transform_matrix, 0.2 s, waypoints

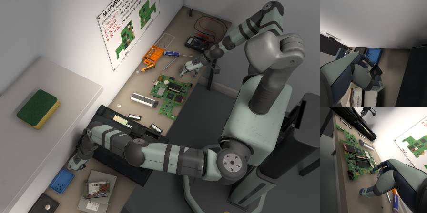R 406 -276 792, 21 17 -96, 77 58 26, 43, tips 13 1 104, 13 77 105, 5 37 62, -9 33 56. L 644 379 797, -1 0 -100, -52 -85 0, 19, tips 14 -17 91, 15 -60 92, 5 -38 54, -8 -36 48. Base. Camera 130 523 1971, 24 -42 -87, -90 -44 -4
right matrix: -0.603 0.771 0.206 0.406 0.798 0.579 0.167 -0.276 0.009 0.264 -0.964 0.792; gripper: 0.043; thumb: 0.013 0.001 0.104; index: 0.013 0.077 0.105; middle: 0.005 0.037 0.062; ring: -0.009 0.033 0.056
left matrix: 0.854 -0.520 -0.008 0.644 -0.520 -0.854 0.004 0.379 -0.009 0.001 -1.000 0.797; gripper: 0.019; thumb: 0.014 -0.017 0.091; index: 0.015 -0.060 0.092; middle: 0.005 -0.038 0.054; ring: -0.008 -0.036 0.048
base: 0.000 0.000 0.000

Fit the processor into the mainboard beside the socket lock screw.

right matrix: -0.603 0.771 0.206 0.406 0.798 0.579 0.167 -0.276 0.010 0.265 -0.964 0.792; gripper: 0.042; thumb: 0.013 0.002 0.104
left matrix: 0.854 -0.520 -0.008 0.645 -0.520 -0.854 0.004 0.378 -0.009 0.001 -1.000 0.819; gripper: 0.004; thumb: 0.014 -0.021 0.090; index: 0.015 -0.054 0.089
